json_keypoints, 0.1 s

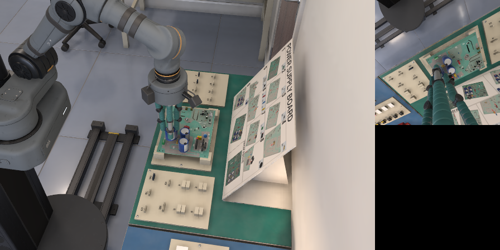R 488 75 910, 0 0 -100, -23 97 0, 29. Base. Camera 656 -700 1775, -10 67 -73, 99 15 0
{"arm": {"points": [487.3, 75.1, 1029.5, 493.3, 51.0, 909.6, 481.8, 98.4, 909.4]}, "base": [0.0, 0.0, 0.000]}

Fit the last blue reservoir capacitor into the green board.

{"arm": {"points": [487.3, 75.2, 1021.0, 492.4, 52.6, 901.1, 482.8, 97.2, 900.9]}}
